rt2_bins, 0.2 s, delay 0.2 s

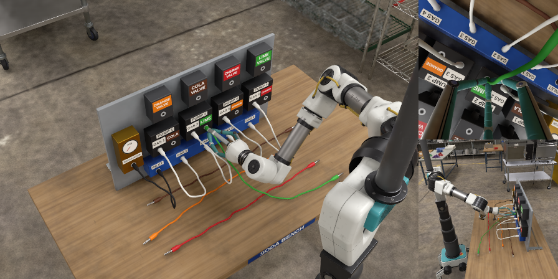R 665 -196 172, 95 -21 -23, 22 98 0, 4, tips 0 -9 200, 8 7 200, -5 3 199. Base. Camera -214 737 1492, 47 -50 -73, -73 -68 -1

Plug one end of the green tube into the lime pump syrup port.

0 128 128 128 128 128 128 255 128 128 128 128 128 128 128 128 128 128 128 128
